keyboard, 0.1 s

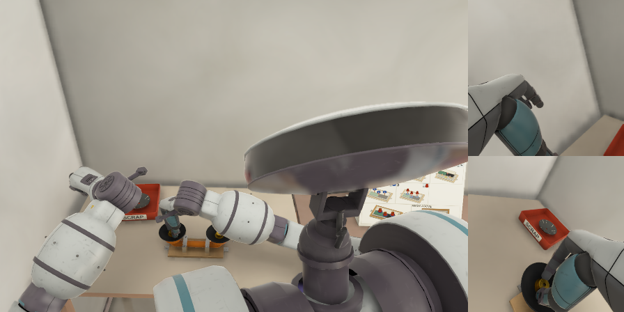R -178 881 822, 0 100 0, -52 0 85, 8, tips 21 37 153, 24 75 155, 9 56 79. L -412 699 788, -28 86 42, 84 43 -32, 72, tips 21 5 153, 21 -121 154, 9 -55 93. Base. Camera 980, 2 57 82, 100 -4 0

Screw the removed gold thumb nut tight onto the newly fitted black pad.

R> r1 s1 x8 thumb 0 -7 2 index 0 6 3
